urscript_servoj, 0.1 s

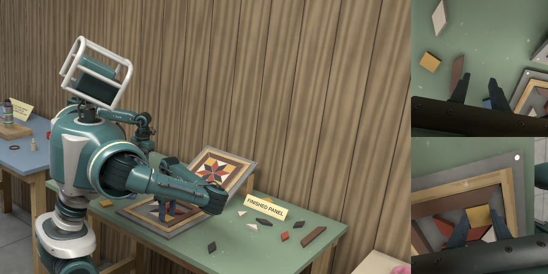R joints 70 22 -90 116 -109 92 -16, 325 -26 33, 0 0 -100, -94 -34 0, 42. L joints 80 76 -85 118 -94 87 -118, 378 340 97, 0 0 -100, 35 -94 0, 36. Torso joints 424. Base. Camera -456 -1486 923, 51 80 -32, 86 -51 8
servoj([1.2298, 0.3824, -1.5702, 2.0294, -1.9111, 1.6002, -0.2789]) # right
rq_move(158) # right
servoj([1.3956, 1.3321, -1.4894, 2.0611, -1.6481, 1.5108, -2.0576]) # left
rq_move(171) # left
set_torso([0.424])
set_base([0.000, 0.000, 0.0000])

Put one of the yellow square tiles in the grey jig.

servoj([1.2285, 0.3826, -1.5717, 2.0286, -1.9122, 1.5990, -0.2790]) # right
rq_move(123) # right
set_base([0.000, 0.000, 0.0001])
